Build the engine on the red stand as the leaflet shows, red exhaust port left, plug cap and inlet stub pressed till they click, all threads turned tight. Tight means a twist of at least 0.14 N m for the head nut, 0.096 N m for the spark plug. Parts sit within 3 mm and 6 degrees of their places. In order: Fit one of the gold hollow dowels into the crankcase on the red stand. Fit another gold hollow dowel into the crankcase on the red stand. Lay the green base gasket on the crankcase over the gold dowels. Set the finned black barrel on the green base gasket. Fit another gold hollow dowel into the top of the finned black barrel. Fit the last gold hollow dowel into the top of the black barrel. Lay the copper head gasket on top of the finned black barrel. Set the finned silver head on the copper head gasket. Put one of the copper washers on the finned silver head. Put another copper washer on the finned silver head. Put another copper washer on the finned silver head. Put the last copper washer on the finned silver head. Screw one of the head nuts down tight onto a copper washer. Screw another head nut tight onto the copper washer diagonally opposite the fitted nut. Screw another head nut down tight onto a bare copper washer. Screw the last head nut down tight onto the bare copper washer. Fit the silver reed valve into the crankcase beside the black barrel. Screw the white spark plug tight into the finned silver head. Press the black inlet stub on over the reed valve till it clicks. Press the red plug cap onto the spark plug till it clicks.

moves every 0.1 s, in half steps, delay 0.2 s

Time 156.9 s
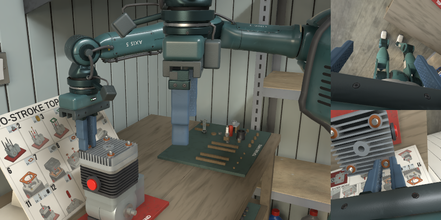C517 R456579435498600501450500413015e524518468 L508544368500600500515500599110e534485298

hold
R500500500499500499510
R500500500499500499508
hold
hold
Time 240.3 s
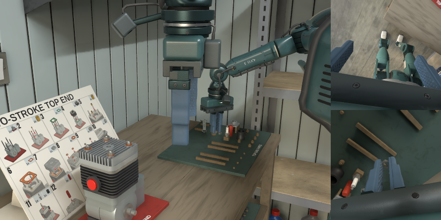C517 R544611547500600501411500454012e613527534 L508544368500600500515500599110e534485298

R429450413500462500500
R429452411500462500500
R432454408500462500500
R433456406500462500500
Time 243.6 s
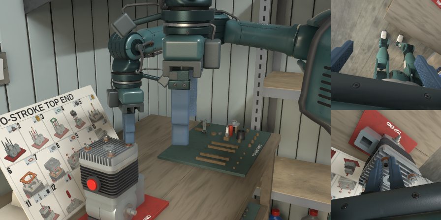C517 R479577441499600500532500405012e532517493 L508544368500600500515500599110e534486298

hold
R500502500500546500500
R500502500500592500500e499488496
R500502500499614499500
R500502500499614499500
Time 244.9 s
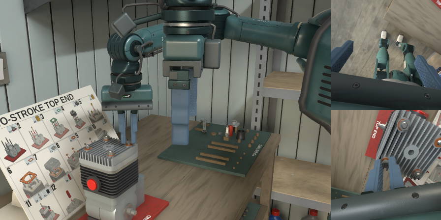C517 R479578441499600502400499501012e532514492 L508544368500600500515500599110e534486298

R501502501500614500500e499486493
R501502501499614499500
R501502501499616499500
R501502501501616499500
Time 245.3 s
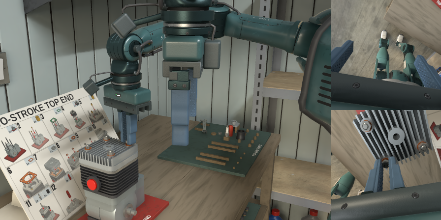C517 R478578441500600502426499568012e532511491 L508544368500600500515500599110e534486298

R501502501501616499500
R501502501501616499500
R501502501501614499500e503486497
R501502501500614500500
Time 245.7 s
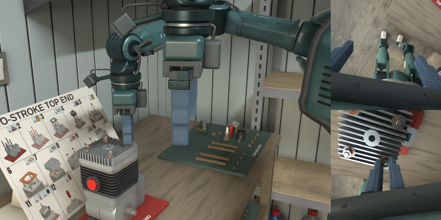C517 R478578441501600501502499600012e532509490 L508544368500600500515500599110e534486298

R501502501501614499500
R501502501500616497500
R501502501500616500500e503480494
R503502500500616500500
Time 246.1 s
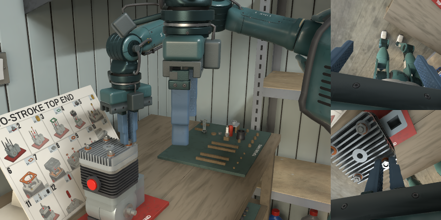C517 R478578441501600500582499557012e532507490 L508544368500600500515500599110e534486298

R503502500501614499500
R503502500500608497500
R503502500501576499500
R501502501501540499510
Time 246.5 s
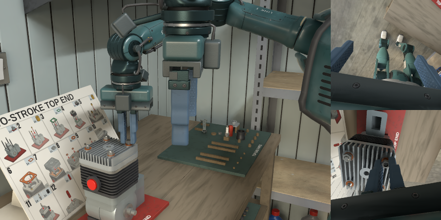C517 R478578441500600500599500487012e533503488 L508544368500600500515500599110e534485298

R501502501500514500509
hold
R500500500500500500500
hold
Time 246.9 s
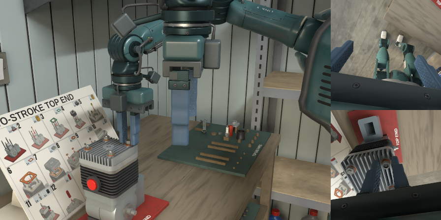C517 R479578441500600500587500451021e533501488 L508544368500600500515500599110e534485298

hold
hold
R500500500500450500500
R500498497500400500500
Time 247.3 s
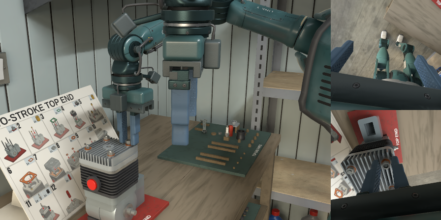C517 R479578441500600500587500451021e533501488 L508544368500600500515500599110e534485298

R500500500500380500500
R500500500500378500500
R500500500499378499500
R497498500500378500500e499510501
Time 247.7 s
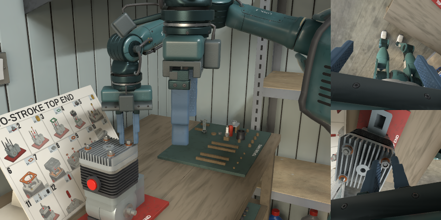C517 R479578441500600500600500506021e533504489 L508544368500600500515500599110e534485298

R499500501499378501500
R499498499499378501500
R500500500500378500500
R500500500500378500500
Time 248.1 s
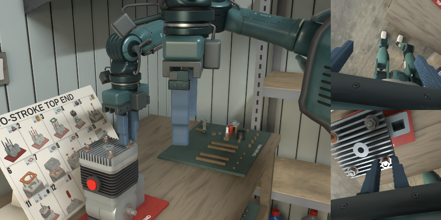C517 R479578441501600501548499588021e532507490 L508544368500600500515500599110e534486298

R500500500500378500500
R500500500499378501500e500506503
R500500500499378501500
R500500500500378500500
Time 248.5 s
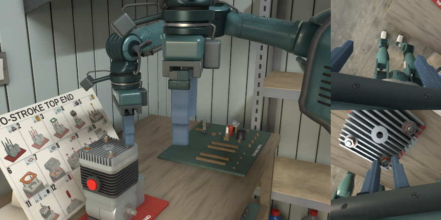C517 R479578441501600502462499593021e532511491 L508544368500600500515500599110e534486298

R500500500500376500500
R499500501500378500500
R499500501500378500500
R500500500500378500500e501506504
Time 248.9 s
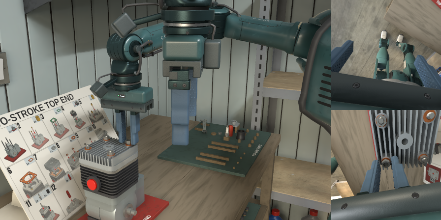C517 R479578441500600502404499528021e532513491 L508544368500600500515500599110e534486298

R500500497500378500500
R499500499500378500500
R500500500500378500500
R500498500500380500500
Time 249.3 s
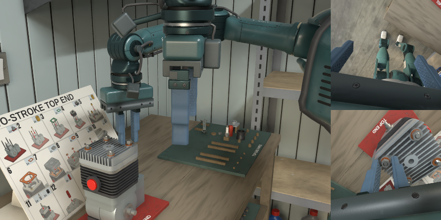C517 R478578441499600502418500443021e532514492 L508544368500600500515500599110e534485298

R500500500500392500500e500500500
R500500500500410500479
R500500500500446500500
hold
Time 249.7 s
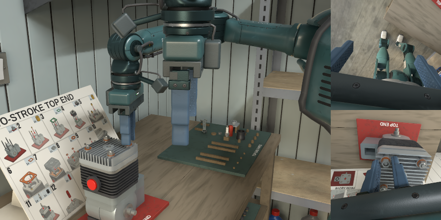C517 R478578441499600501478501402021e532516493 L508544368500600500515500599110e534486298

R500500500
R500500500500500500500
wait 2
R500500500500548500500
R500500500500596500500
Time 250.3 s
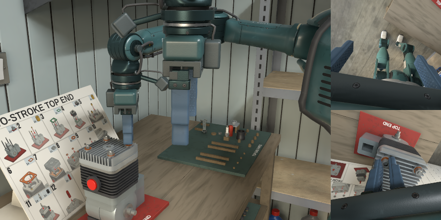C517 R478578441499600501502501400012e532516493 L508544368500600500515500599110e534486298

R500500500500616500500
R500500500500618500500
R500500500500618500500
R500500500500618500500e500488497
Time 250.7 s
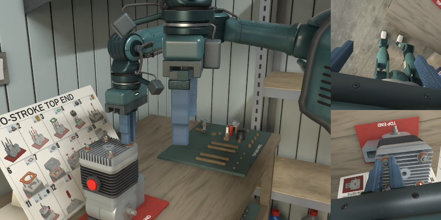C517 R478578441499600501449501414012e532516493 L508544368500600500515500599110e534486298

R500500500500618500500
R500500500500618500500
R500500500500618500500
R500500500500618500500e499486493
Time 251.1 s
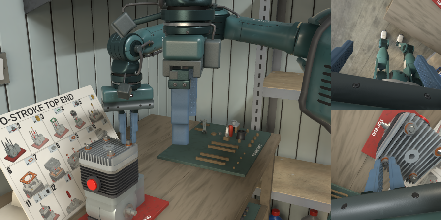C517 R479578441499600502402500483012e532514492 L508544369500600500515500599110e534485298

R500500500500618500500
R500500500500618500500
R500500500500618500500
R500502500500618500500
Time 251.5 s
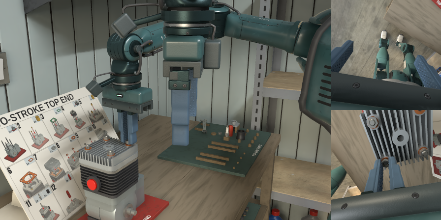C517 R479578441500600502423499563012e532511491 L508544368500600500515500599110e534486298

R500502500499618499500
R500502500499618499500e500484494
R500502500501618499500
R500502500501618499500
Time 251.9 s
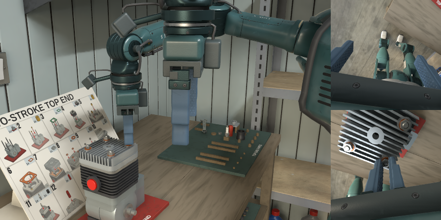C517 R479578441501600501498499600012e532510491 L508544368499600500515500599110e534486298

R500502500501618499500
R500502500501618499500
R500502500500618500500
R500502500500618500500
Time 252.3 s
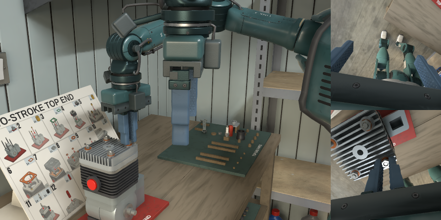C517 R479578441501600500575499567012e532507489 L508544368500600500515500599110e534485298

R500502500501618499500
R501502501501610499500e502482490
R501502501500578500500
R501502501500540500510
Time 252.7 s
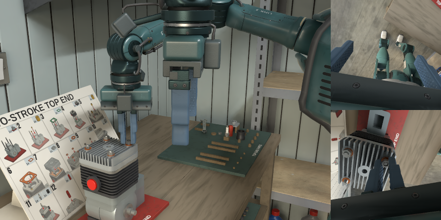C517 R478578440500600500599500487012e533504488 L508544368500600500515500599110e534485298

R501502501500514497509
hold
R499500499500500500500
hold
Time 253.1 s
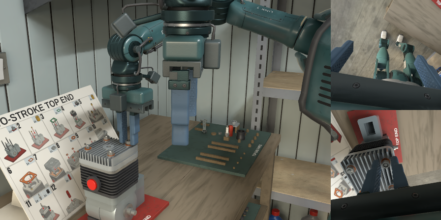C517 R479578441500600500587500451020e533502488 L508544368500600500515500599110e534486298

hold
hold
R500498500500450500500
R500498500499400501500
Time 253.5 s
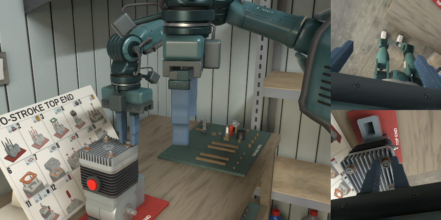C517 R479578441500600500587500451021e533502487 L508544368500600500515500599110e534486298

R500500500499380501500
R500500500500378500500
R500500500500378500500e497514503
R500500500499378501500
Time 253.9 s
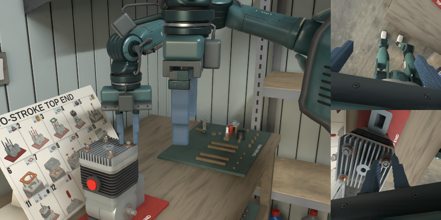C517 R479578441500600500600500506021e533505489 L508544368500600500515500599110e534486298

R501500501499378501500
R500500500500378500500
R500500500500378500500
R500500500500378500500e499508501
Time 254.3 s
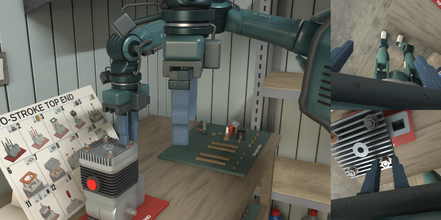C517 R479578441501600500549499587021e532508490 L508544368500600500515500599110e534486298

R500500500499378501500
R500500500499378501500
R499500501500378500500
R499500501500378500500
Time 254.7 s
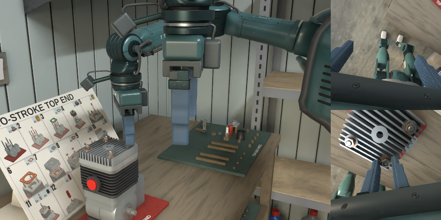C517 R479578441501600501473499596021e532510491 L508544368500600500515500599110e534485298

R500500500500378500500e501508504
R500500500499376501500
R499500499499376501500
R500500500500378500500
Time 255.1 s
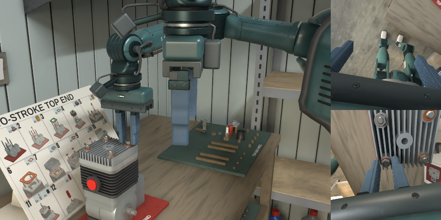C517 R479578441500600502404500529021e532513491 L508544368500600500515500599110e534485298

R500500500500378500500e500500500
R500500500500378500500
R499500499500378500500
R500500500500380500500
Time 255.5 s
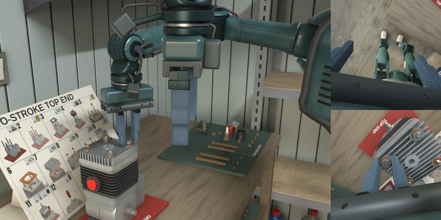C517 R479578441499600501412500453021e532514492 L508544368500600500515500599110e534486298

R500500500500392500500
R500500500500410500479
R500500500500446500500
hold
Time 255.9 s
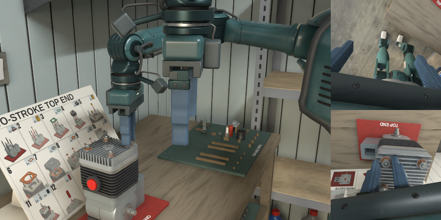C517 R478578441499600501486501401021e532516493 L508544368500600500515500599110e534486298

hold
hold
hold
R500500500500548500500
R500502500500596500500
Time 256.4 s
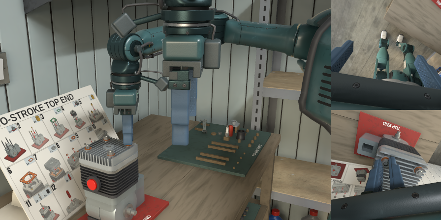C517 R478578441499600501501501400012e532517493 L508544368500600500515500599110e534486298

R500502500500616500500e500488497
R500502500500616500500
R500502500500618500500
R500502500500618500500
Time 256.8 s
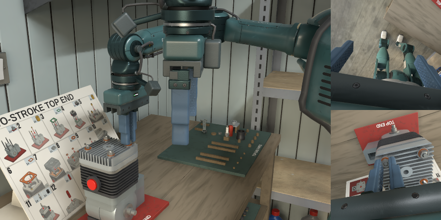C517 R478578441499600501449500414012e532516493 L508544368499600500515500599110e534485298

R500502500500618500500
R500502500500618500500
R500502500500618500500e500484494
R500502500500618500500
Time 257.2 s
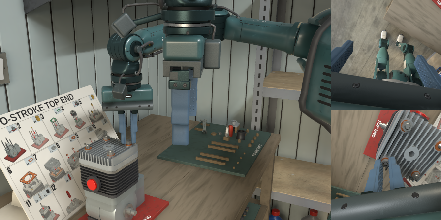C517 R479578441499600502400500494012e532514492 L508544368500600500515500599110e534485298

R500502500500618500500
R500502500499618499500
R500502500499618499500
R500502500501618499500
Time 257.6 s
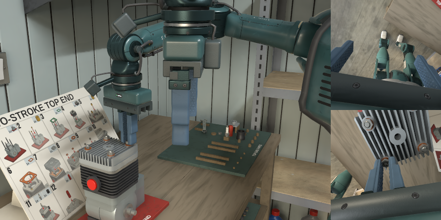C517 R479578441500600502430499572012e532512491 L508544368500600500515500599110e534486298

R500502500501618499500
R500502500501618499500
R500502500500618500500e502484496
R500502500500618500500
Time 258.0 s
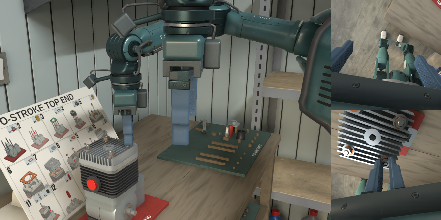C517 R479578441501600501509499600012e532510491 L508544368500600500515500599110e534486298

R500502500501618499500
R500502500501618499500
R500502500501618499500
R501502501500616500500
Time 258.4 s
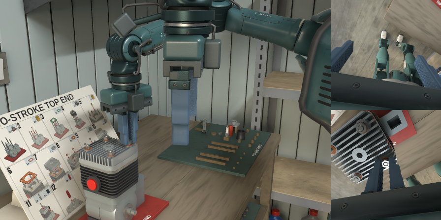C517 R479578440501600500582499558012e532507490 L508544368500600500515500599110e534486298

R501502501500616500500e502482493
R501502501501612499500
R501502501501578499500
R501502501501540499510
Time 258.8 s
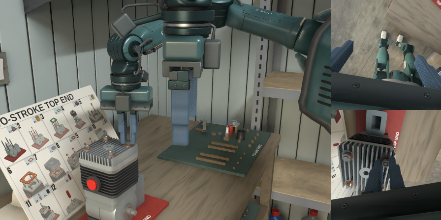C517 R478578440500600500599500487012e533504489 L508544368500600500515500599110e534486298

R501502501500516500509
R501502501500504500500
hold
hold
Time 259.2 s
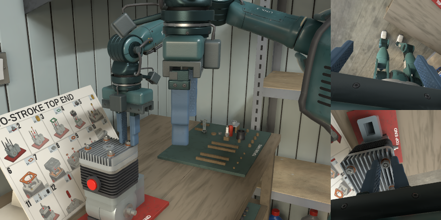C517 R479578441500600500587500450021e533502488 L508544368500600500515500599110e534486298

hold
R499500499500450500500
R499500499500400500500
R500500500500380500500
R500500500500378500500
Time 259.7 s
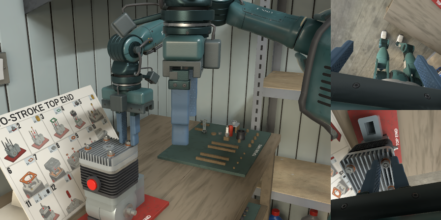C517 R479578441500600500593500462021e533503488 L508544368500600500515500599110e534486298

R500498500500378500500e500512506
R500498500499378501500
R499500501499378501500
R500500500500378500500
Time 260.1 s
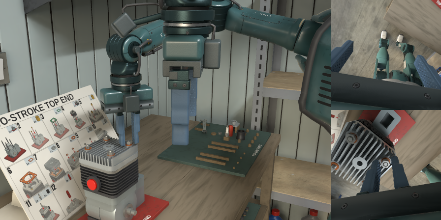C517 R479578440501600501588499548021e532507489 L508544368500600500515500599110e534486298

R500500500500378500500
R500500500500378500500e500508503
R499500501500378500500
R500500500500378500500
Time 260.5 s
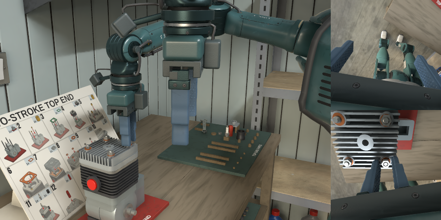C517 R479578441501600501518499598021e532510490 L508544368500600500515500599110e534486298

R499500499500378500500
R500500500499378501500
R500500500500378500500e501506504
R500500500500378500500
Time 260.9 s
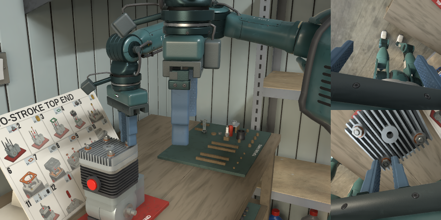C517 R478578441500600502434499575021e532512491 L508544368500600500515500599110e534486298

R499500499500376500500
R500500500500378500500
R500500500500378500500
R500500500500378500500e501506504
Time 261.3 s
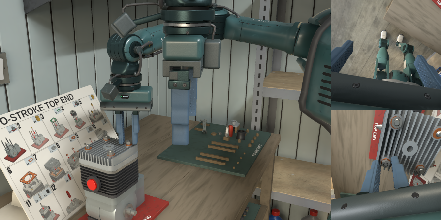C517 R478578441500600502400500496021e532514492 L508544368500600500515500599110e534485298

R500500500500378500500
R500500500500380500500
R500502500500392500500
R500500500500410500479
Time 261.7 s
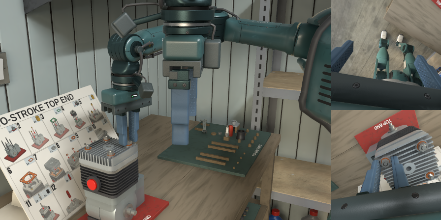C517 R478578441499600501440500420021e532516493 L508544368500600500515500599110e534485298

R500500500500446500500
hold
hold
hold
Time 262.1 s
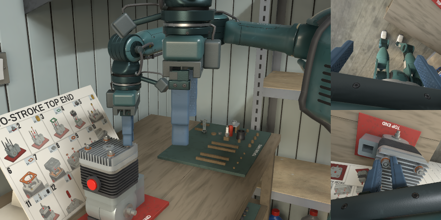C517 R478578441499600501500501400013e532517493 L508544368500600500515500599110e534485298

R500500500500500500500
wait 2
R500500500500548500500e500490497
R500500500500596500500
R500500500500616500500
